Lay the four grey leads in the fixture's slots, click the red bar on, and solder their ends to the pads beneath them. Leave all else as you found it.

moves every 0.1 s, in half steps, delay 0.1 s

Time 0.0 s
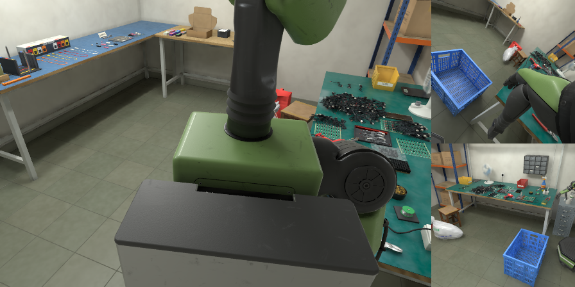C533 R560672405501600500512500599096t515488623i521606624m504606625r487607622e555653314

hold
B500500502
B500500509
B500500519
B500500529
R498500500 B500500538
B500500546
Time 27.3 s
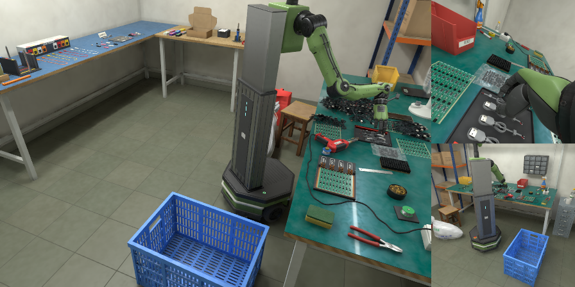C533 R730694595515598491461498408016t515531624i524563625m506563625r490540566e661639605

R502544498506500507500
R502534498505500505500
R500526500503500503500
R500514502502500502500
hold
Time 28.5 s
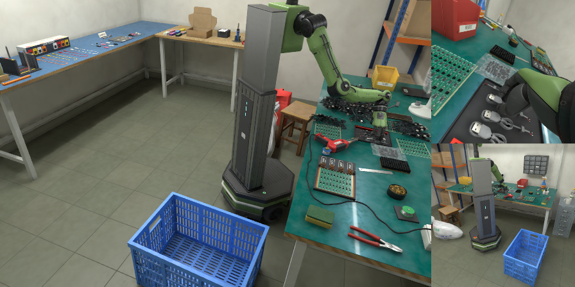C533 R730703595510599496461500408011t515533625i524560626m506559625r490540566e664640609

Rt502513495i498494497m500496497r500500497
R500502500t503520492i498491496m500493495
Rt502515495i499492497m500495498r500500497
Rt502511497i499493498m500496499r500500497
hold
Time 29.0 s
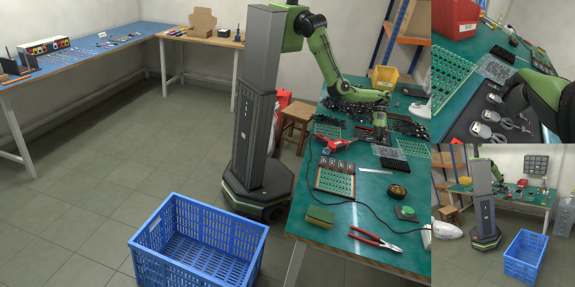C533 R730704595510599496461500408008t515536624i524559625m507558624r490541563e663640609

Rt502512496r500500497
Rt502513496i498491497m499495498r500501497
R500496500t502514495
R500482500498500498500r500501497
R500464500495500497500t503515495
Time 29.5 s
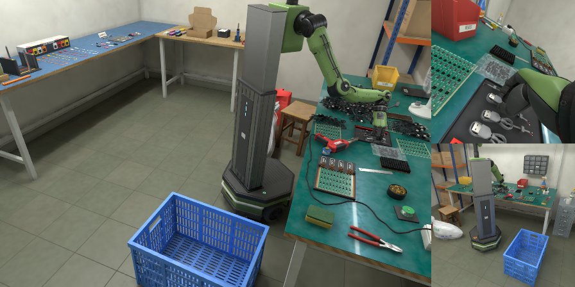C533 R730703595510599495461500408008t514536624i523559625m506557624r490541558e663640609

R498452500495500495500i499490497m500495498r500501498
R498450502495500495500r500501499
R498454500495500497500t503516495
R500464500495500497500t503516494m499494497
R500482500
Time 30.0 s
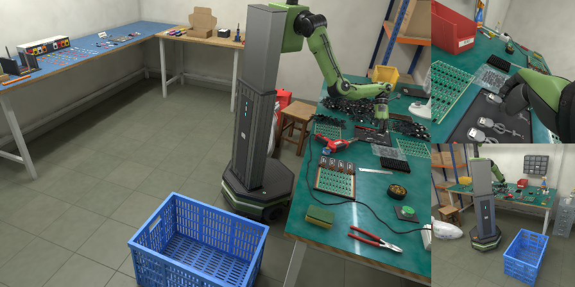C533 R730691595514599490461496408007t515536624i524559626m506557624r490543556e662639605

Rt503517494i498489496
hold
Ri497489496
R500498500t503518493m500493497
R500488500e500488500
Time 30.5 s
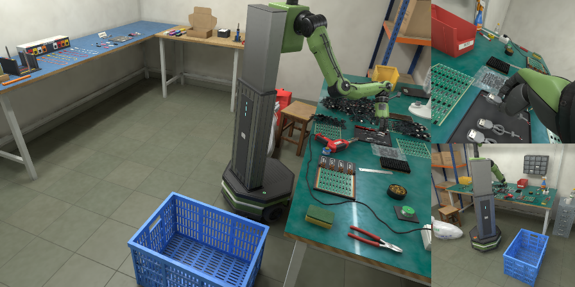C533 R730690595515598490461496408007t515536624i524559626m506557624r490543556e662638604

R500472500e500472500
R500456502e500458500
R498446500e502454498
R498442500e502452498
R498450500e502454500
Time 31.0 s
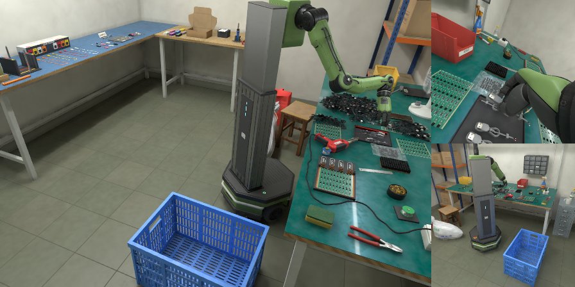C533 R730680595515598489461496408007t515536624i523559626m506557624r490543556e662631604

R500454500e500454500
R500454500e500454500
R500458498e500456502
R498470498e498462502
R498488500
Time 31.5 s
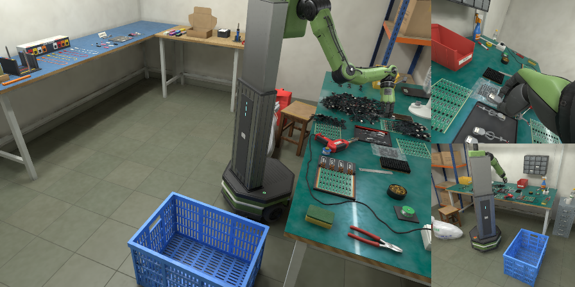C533 R730668595515598490461496408007t515537624i523559626m506557624r490543556e662618604

hold
hold
hold
hold
R492512483497490495500
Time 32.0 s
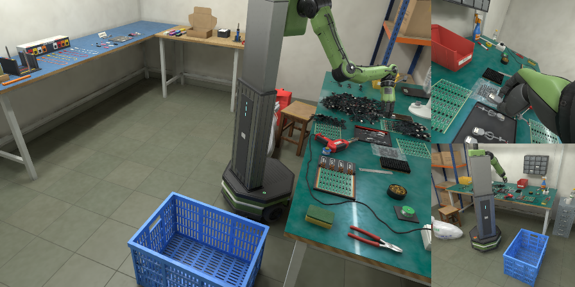C533 R730668595515598490461496408007t515537624i523559626m506557624r490543556e662616604

R484528465495476489500
R471542443492462483500
R462548428492452483500
R452550420493446487500
R448546421498446490500
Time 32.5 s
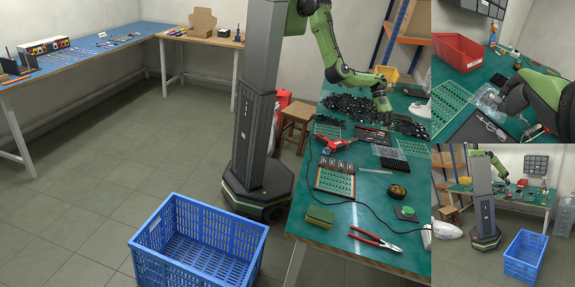C533 R724677582528596491490494401007t515536624i523559626m506557624r490543556e648613591

R448540431501444496500
R448532440504442501500
R443526437506442507500
R440524429507444513500
R437518426506446519500t503517494i499488496m500495498
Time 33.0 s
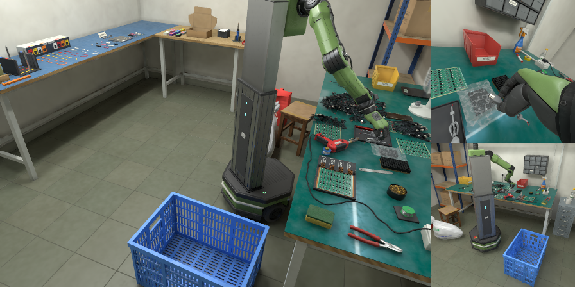C533 R710686564528596508540496408007t515537624i523559626m506557624r490543556e633594570

R435512428507446521500
R426510434507450523500
R416512436507452521500
R415510437504452520500
R415502437503452514500
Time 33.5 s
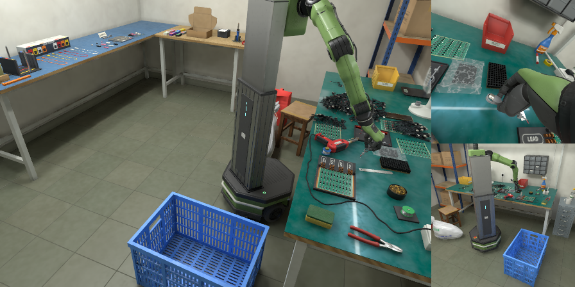C533 R690690546502598521576512436007t515536624i525559626m506557624r490543556e632579563

R413500441502452510500
R413500449499456506500
R423506455495468503500
R438514460490482500500
R467526481490492494500
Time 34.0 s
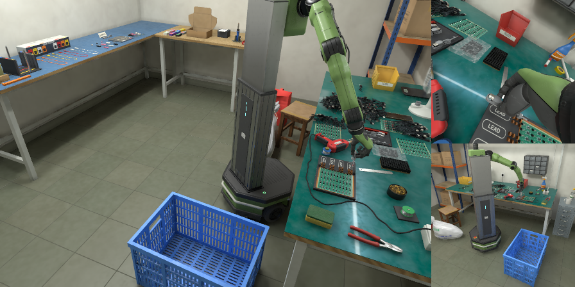C533 R668691531488598517593517467007t515536624i525559626m506557624r490543556e625581563

R494532501496498491500
R506522507498502492500
R505508503
Rt504518493m499494497
hold
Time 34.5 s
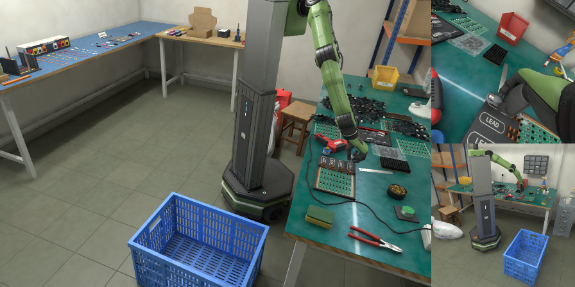C533 R666696530493599514594511468007t515536624i525559626m506557624r490543556e622589567

hold
hold
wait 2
R500502492499498496500
R500504484498498490500
R501506485500498490500
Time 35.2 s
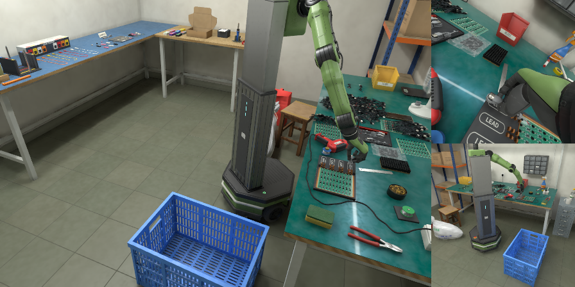C533 R666696530494599514594510468007t515536624i525559626m506557624r490543556e622590567

R500508492500498490500i497488495
R499510496498498490500
R498514500496500493500
R496514501496500493500
R498514500496500493500
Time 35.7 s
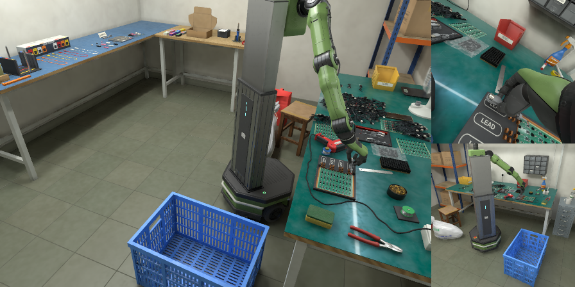C533 R666698528502599513595502469007t515536624i524559625m506557624r490543556e624598573

R498514500494500493500
R498514502494500493500
hold
hold
hold
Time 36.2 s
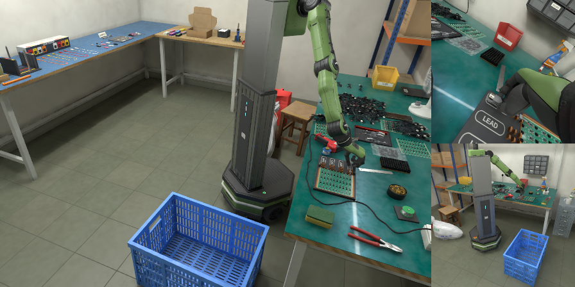C533 R666701528508599509595495469007t515536624i524559625m506557624r490543556e629605578

hold
hold
Rt502509497i499493498m500498499
Rt501500500i500499500m500499500
Rt500499500i500502500m500501500
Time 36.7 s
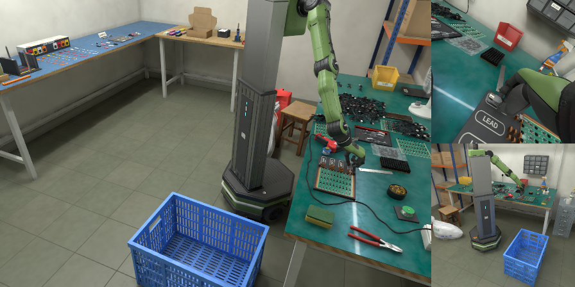C533 R666701528508599509595495469008t515536624i524559626m506557624r490543556e629605578

Rt500498500i500503500m500503500
Rt500498500
hold
R500490498504500499500
R497472495512500497500t500499500m500501500r500498504
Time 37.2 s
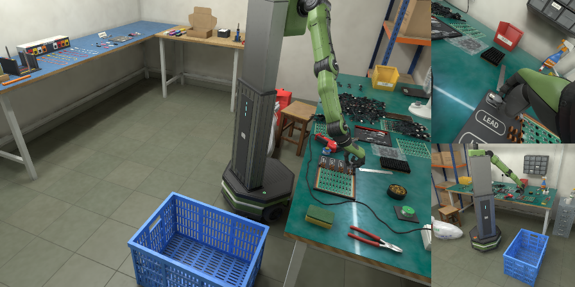C533 R666702528508599509595495469014t515533624i524563626m506560624r490543556e629606579

R497450495519498494500t500499500m500502501r500497506
R500436498527496490500r500498507
R519444504527502492500i499500500r500500506
R552470515525512501500t500499500
R580496528520520506500m501501500r500500502
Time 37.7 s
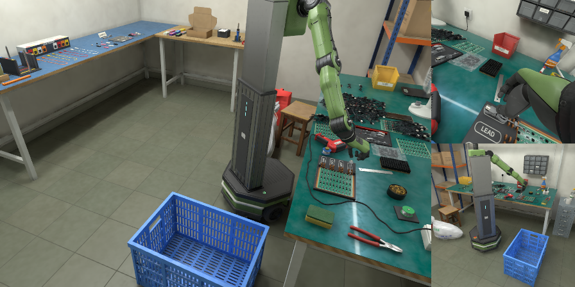C533 R668689528514595528595496468015t515532624i524563626m506562625r490540564e628601574

R591510542514522507500r500500501
R593512549511524506500
R594508553507528505500
R592504558505530503500
R588504565502534502500
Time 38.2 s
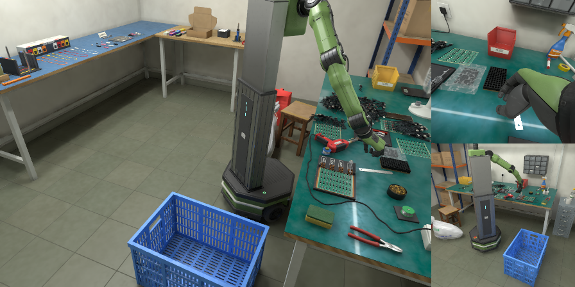C533 R692691540515592536585506448017t515531624i523563626m507563625r490540566e630593569

R582504568500538500500
R579500571495542497500
R574498576495546495500
R565500580495550495500
R557500584497554495500
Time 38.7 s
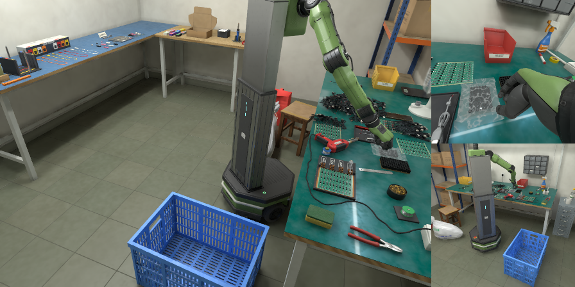C533 R714691558529592526560504420017t515531624i523563626m507563625r490540566e633593570

R552500587498556498500
R545500582500556502500
R537502576502556508500
R533502575505554511500
R533498585507552515500
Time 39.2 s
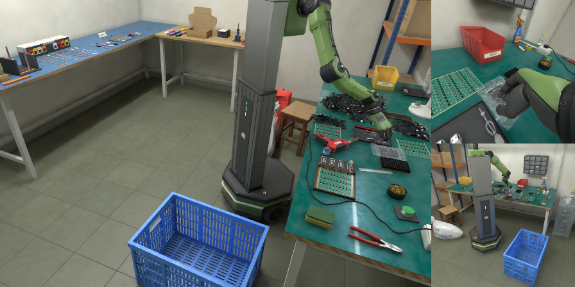C533 R726692579536593509514504401017t515531624i523563626m507563625r490540566e639610585

R530498590510550518500
R520502584511546522500
R511504569509538523500
R505504550506528519500
R500504529505516511500
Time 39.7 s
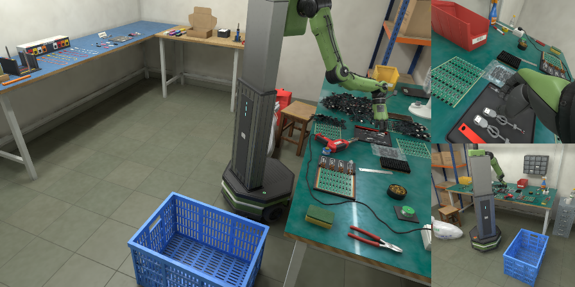C533 R732692600523597505473511404017t515531624i523563626m507563625r490540566e656621608

R499502513501506506500
R498500502500502502500
hold
hold
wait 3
R500516500503494503500
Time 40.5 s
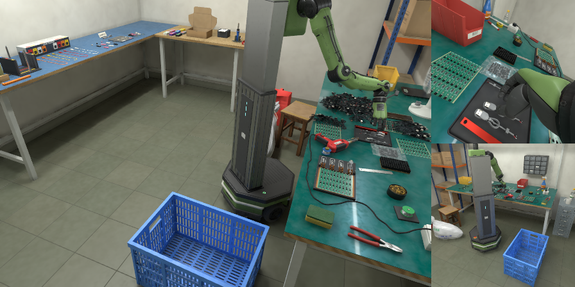C533 R731692602519598505467511406017t515531624i523563626m507563625r490540566e660621613

R502530502504490509500
R503540503506492511500
R503542503506496509500
R500538502506500507500
R500526500503500505500
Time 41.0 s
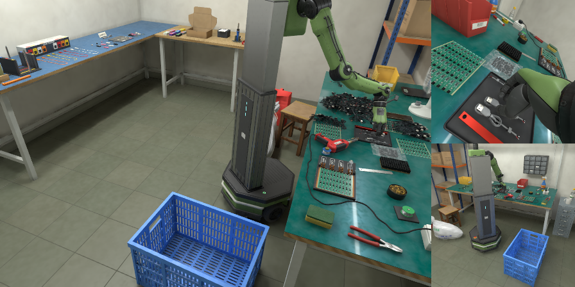C533 R732700603512599510471513405017t515531624i523563626m507563625r490540566e664620617

R500512498503500503500
R500504500
R500500500
hold
Rt500503500i500495499m500496500
Rt500504500i500494499m500495500
